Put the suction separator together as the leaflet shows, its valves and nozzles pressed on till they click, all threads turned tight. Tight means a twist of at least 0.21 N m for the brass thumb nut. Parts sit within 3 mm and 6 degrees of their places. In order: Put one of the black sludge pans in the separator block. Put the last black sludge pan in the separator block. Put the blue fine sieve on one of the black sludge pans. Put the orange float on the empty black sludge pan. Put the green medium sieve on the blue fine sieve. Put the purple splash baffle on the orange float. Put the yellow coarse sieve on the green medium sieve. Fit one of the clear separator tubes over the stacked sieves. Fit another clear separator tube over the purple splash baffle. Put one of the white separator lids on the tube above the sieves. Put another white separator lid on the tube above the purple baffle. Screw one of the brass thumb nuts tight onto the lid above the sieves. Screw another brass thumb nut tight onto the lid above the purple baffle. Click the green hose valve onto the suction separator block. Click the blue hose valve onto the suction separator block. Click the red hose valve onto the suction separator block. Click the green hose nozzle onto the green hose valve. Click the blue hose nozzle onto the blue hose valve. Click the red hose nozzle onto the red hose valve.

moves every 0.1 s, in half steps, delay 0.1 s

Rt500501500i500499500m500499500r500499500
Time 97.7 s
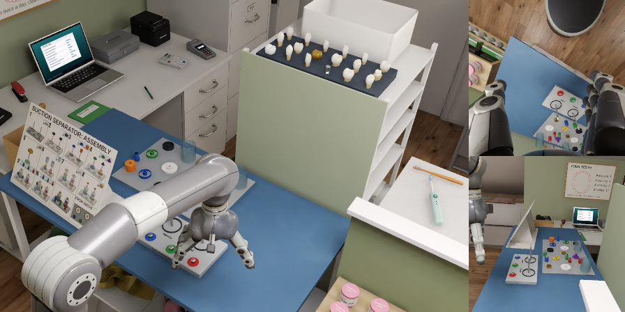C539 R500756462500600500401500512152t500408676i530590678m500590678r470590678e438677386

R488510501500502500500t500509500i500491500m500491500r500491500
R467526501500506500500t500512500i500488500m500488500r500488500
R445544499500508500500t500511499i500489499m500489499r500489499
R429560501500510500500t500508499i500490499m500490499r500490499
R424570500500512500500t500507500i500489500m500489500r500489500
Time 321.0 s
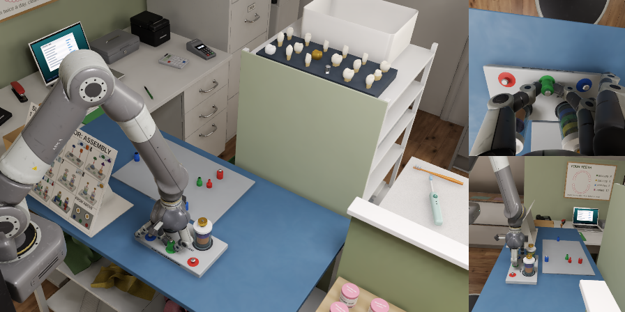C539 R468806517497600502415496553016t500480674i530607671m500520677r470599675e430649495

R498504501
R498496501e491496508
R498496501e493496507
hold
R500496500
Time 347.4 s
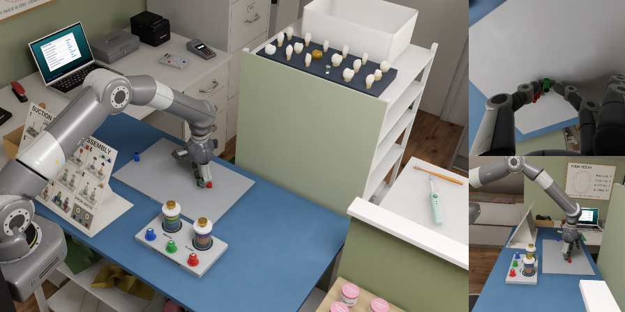C539 R486808596500600500456500590023t500476676i530619662m500522678r470621660e429683537

Rt500505500m500495500
Rt500505500
Rt500505500m500495500
Rt500501500m500495500
Rt500505498i500505496m500493497r500503497
Ri500503497m500493497r500502499
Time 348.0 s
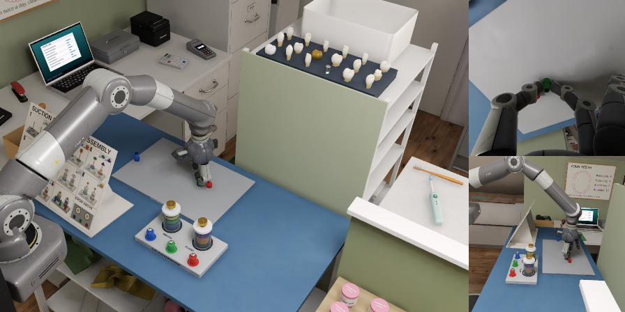C539 R486808596500600500456500590011t500482676i530619662m500515679r470621661e429683537

R498488497t500507498i500502499m500492497r500501499
R496466490500498500500t500507498r500500499
R493442474500496500500t500507498i500500499m500492497r500497502
R489430451501492502500t500507497i500497502m500490496r500494504
R485432429502486503500t500508497i500494505m500488495r500495504e481420450
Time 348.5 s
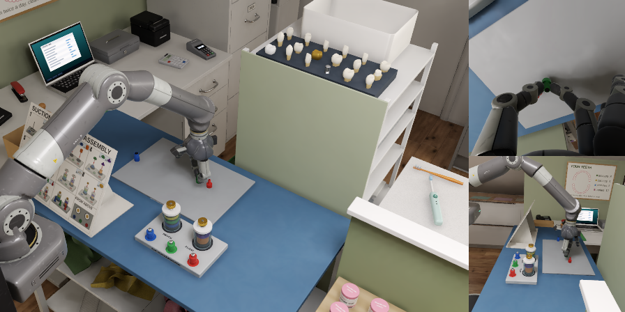C539 R485799592500600500454500589008t500483676i530620661m500514678r470619661e426672532

R482440417502484503500m500487495r500495504e482422443
R480448409500484504500t500509497i500494504m500486495r500496503
R479456405500484504500t500510496i500497502m500486494r500496503
R480460402500482504500t500511496i500497502m500486494r500496503
R478464403502482503500i500497502m500484493r500496503
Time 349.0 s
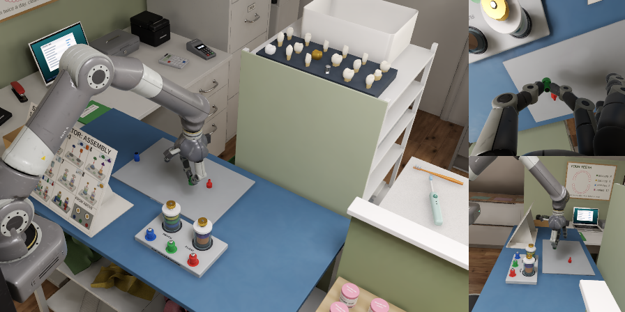C539 R479784568497600503441496581005t500484676i530613666m500513677r470612666e421652514

R477468401502482503500t500512495i500496503m500483493
R479470400500482504500t500513495i500496502m500482492r500497502
R477474401500482504500t500513494i500496502m500481491r500497502
R478480399502482503500
R477494397502482503500t500515493i500498501m500479490r500497501
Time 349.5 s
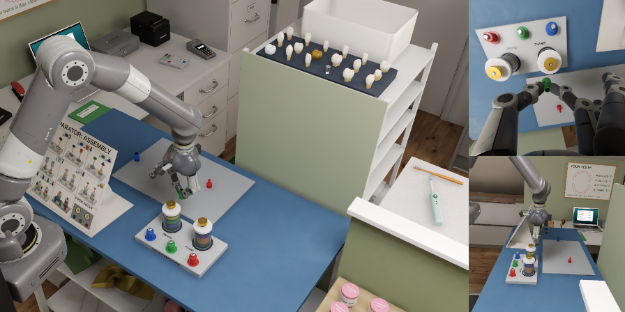C539 R474776544495600505429493570005t500485676i530607670m500513677r470608669e416642499

R478512399502482503500i500498502m500478489r500498501
R482536413502484503500t500516493i500497502m500476489r500497501
R485562434499488503500
R491572459499492503500t500517492i500497501m500474487r500497502
R496562482t500518492i500497501m500473487r500497502
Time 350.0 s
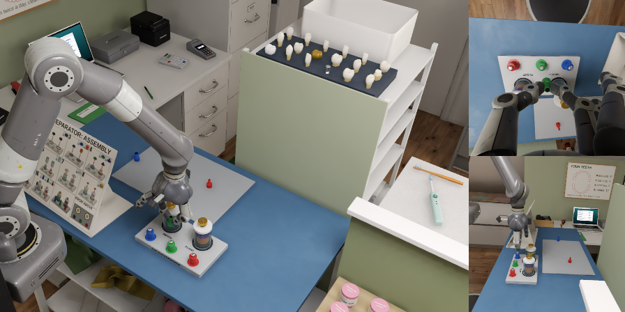C539 R468785518492599506419490557004t500485675i530603672m500512677r470603672e419640488

R499540494
R499520498t500519491i500497502m500471485r500497502
R500510500i500497502m500473486r500496502
Rt500514494i500494503m500480490r500495502
Rt500510496i500494503m500486494r500495502
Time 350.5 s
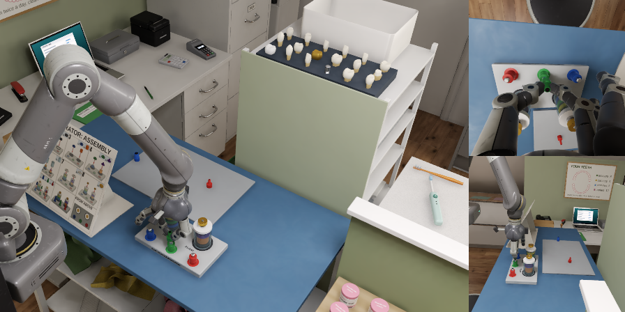C539 R468793517491599506418489557004t500485675i530599674m500512677r470599674e424643489

Ri500496502r500496502
Rr500498501
Rm500485494
hold
R500502500501500497500
R502504499499500494500
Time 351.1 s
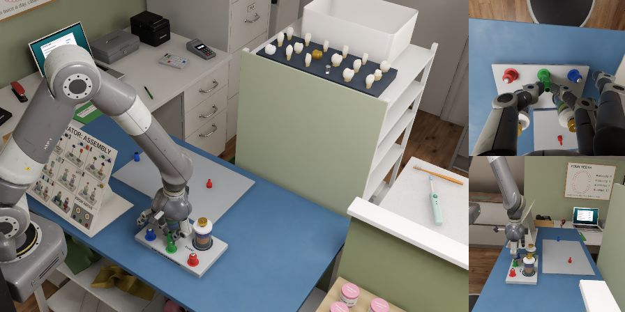C539 R468793517491599506418489557005t500485676i530594677m500513678r470594676e424643489

R503508501497500495500
R501516502
R500522500499500498500e511510514
R499526498e513512513
R499526498t500512495m500481491e515514509
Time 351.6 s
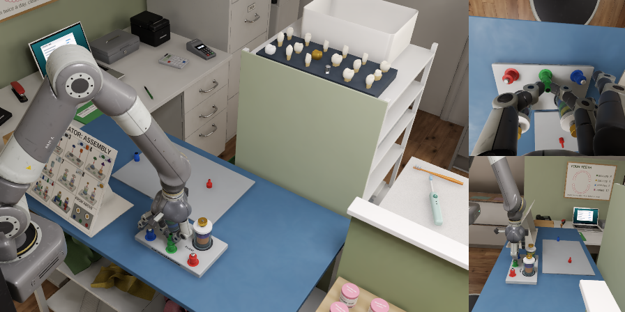C539 R468796517495600505418493557004t500485675i530594677m500513678r470594676e425644492

Rt500514494m500478490e512510504
R500510500t500516493m500475488
R500502500t500518492m500472486
R500498500t500520491m500469484
R500498500t500521490m500467483
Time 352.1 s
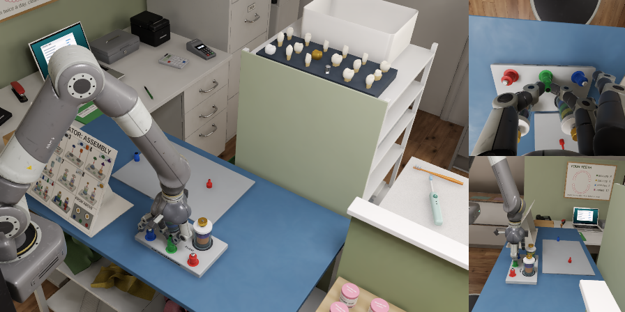C539 R468797517495600505418493557004t500486675i530594677m500513677r470594676e425644492

Rt500519491m500470485
R500498500t500513494i500498501m500478490r500498501
Rt500509497m500485494
Ri500499500r500499500
Rt500510496
Rt500505498m500492497
Rt500501500m500499500
Rt500499500m500501500
Rt500497500m500502500
Rt500496499m500503499
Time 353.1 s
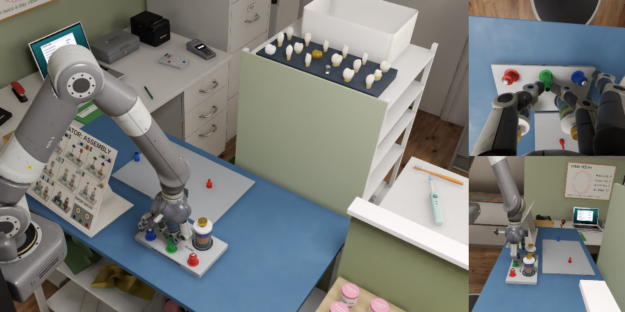C539 R468797517495600505418493557009t500483676i530593677m500516678r470593677e425644492

Rt500491499i500509496m500507499r500509496
Rt500490500i500517491m500509500r500520490
Ri500517491m500507500r500518490
Ri500516490r500516489
Ri500515490m500501500r500513490
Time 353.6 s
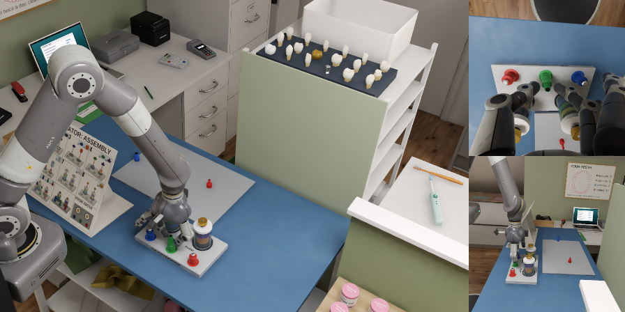C539 R468797517495600505418493557028t500473676i530611668m500525678r470612667e425644492

Ri500513490r500512491
hold
R498486501i500504496
R497462507i500502498r500501499
R492440521
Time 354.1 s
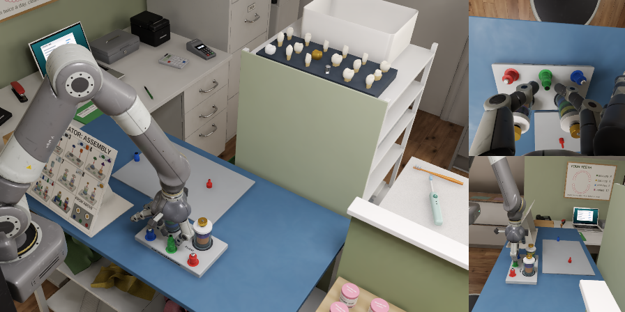C539 R468795517495600505418493557029t500472676i530623658m500525678r470624657e424643491

R482428546
R474434568
R467450584497500499500
R464466595
R463478600
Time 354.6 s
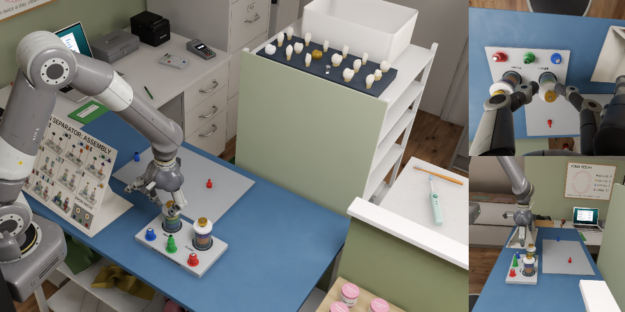C539 R460778536496600504418494557029t500472676i530624657m500525678r470625657e409637494

R463488600499500498500
R461494601
R460496600
R460498600500500500500
R463498600499500498500
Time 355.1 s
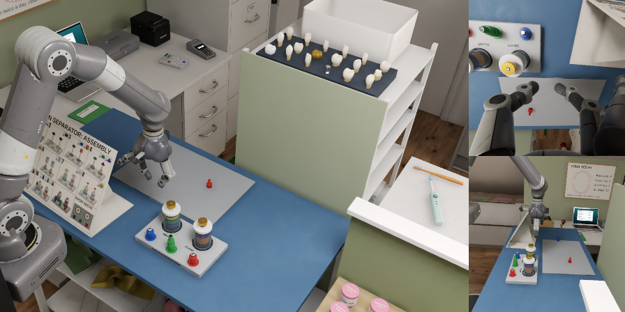C539 R451776561497600503418496557029t500472676i530624657m500525678r470625657e407639503

R461498601e484522554
R460496600
R460496600501500497500
R462498598
R463502600499498498500
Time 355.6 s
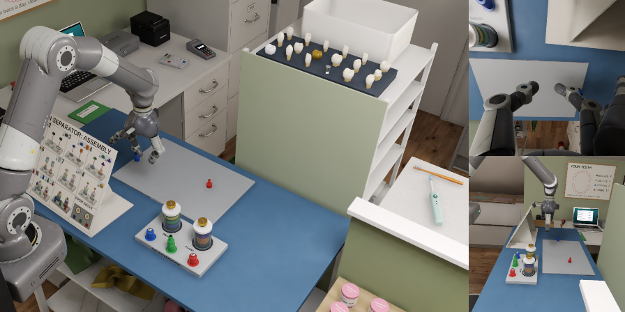C539 R439775592498600501418498558029t500472676i530624657m500525678r470625657e403647520

R463506600
R462514598
R463528596501500497500
R466544589
R470562577
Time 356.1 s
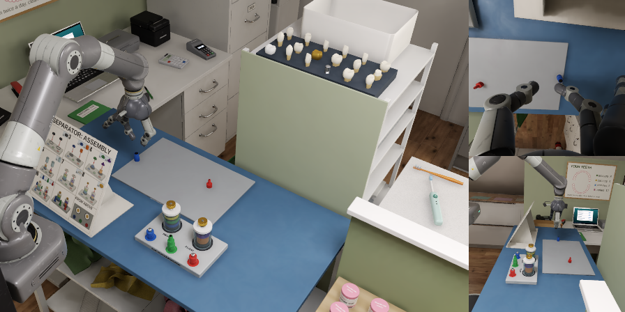C539 R429781618500600499418500557029t500472676i530624657m500525678r470625657e401662538

R479578557502500499500
R487578536
R493564516
R499540503
R502516499
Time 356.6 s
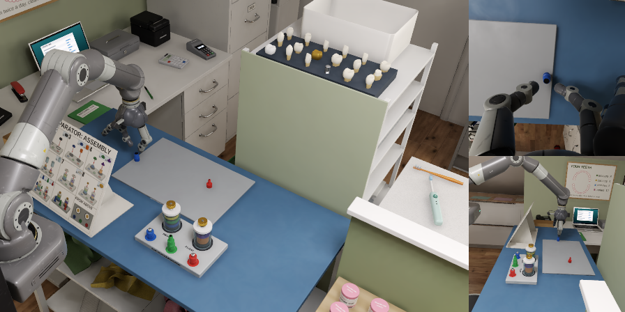C539 R425798628500600499418501557029t500472676i530624657m500525678r470625657e400675548

hold
R502500499
hold
hold
hold
hold
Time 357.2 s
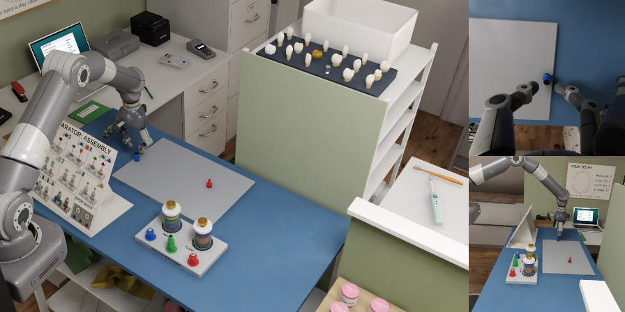C539 R426799627500600500418500557029t500472676i530624657m500525678r470625657e401676548

R500520500
R500540500
R500544500
R501534502
R500518500
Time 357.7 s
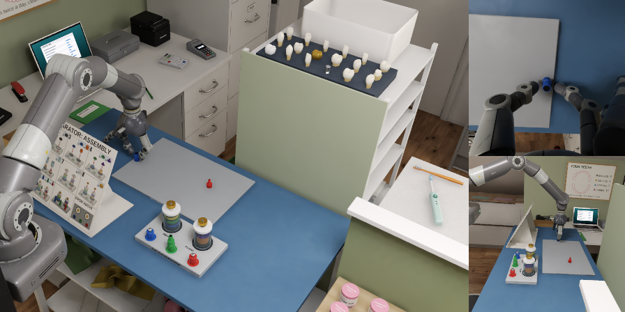C539 R426807628500600500418500557029t500472676i530624657m500525678r470625657e402681551

R500506500
hold
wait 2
Rt500508500m500492500
Rt500502499m500497499
Rt500510497i500496504m500486495r500496503
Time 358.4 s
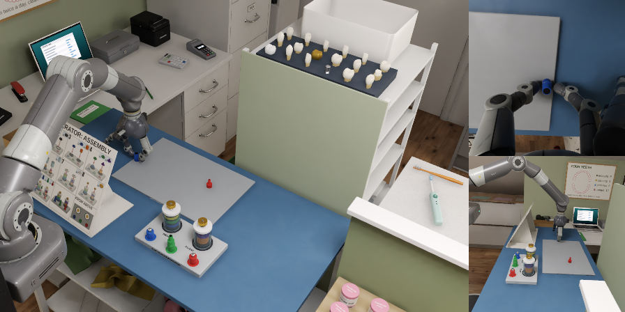C539 R426808628500600500418500557021t500476676i530624657m500521678r470625657e402682551

Rt500505500i500501500m500496500r500500499
Rt500503501m500499502r500501499
Rt500502500i500501499m500498500r500501499
Rt500510496i500497502m500482492r500497503
Rt500519491i500494505m500470483r500493506
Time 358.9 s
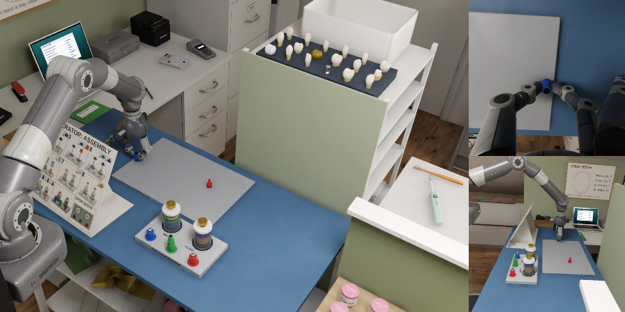C539 R426808628500600500418500557014t500480675i530623659m500517677r470624657e402681551

R508492490t500520490i500492507m500470483r500492506
R519476474t500522490i500493505m500468483r500492506
R536462455t500521491i500495504r500492506
R552458435501500502500i500495503r500492505
R562460422i500494504r500492505
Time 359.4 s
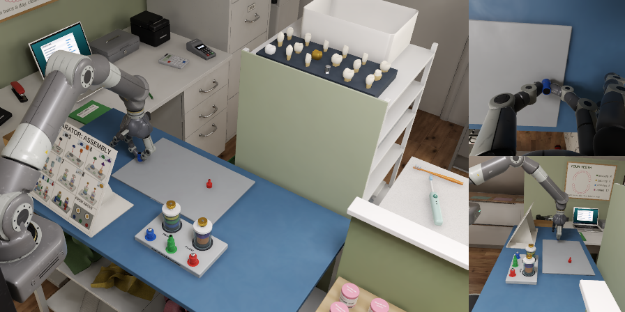C539 R431803620500600501418500557009t500482674i530611668m500515676r470613666e404676547

R565464418r500492505e525448449
R564464416499500503500i500495503r500492505e524452450
R565464418r500492504e527456448
R566464417r500491504e528460446
R566466417i500498501r500493503
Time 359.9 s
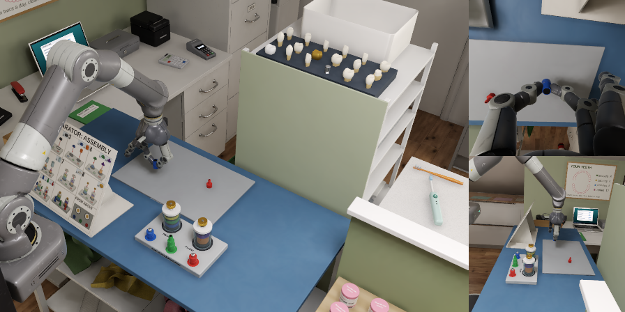C539 R449792598499600502418498557009t500482674i530604673m500515676r470600673e412661532

R562464417501500502500
R555462414
R544462407i500498501r500499501
R532464403498500501500
R512464401
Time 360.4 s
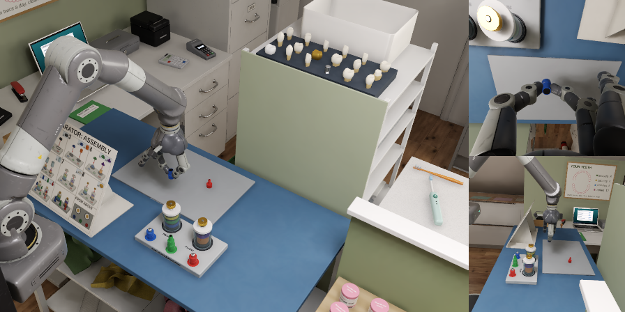C539 R464782573498600503418497557009t500482674i530602674m500515676r470595676e417650515

R492464399499500503500i500498501
R476468400
R463474401
R453490404
R451510405499500503500
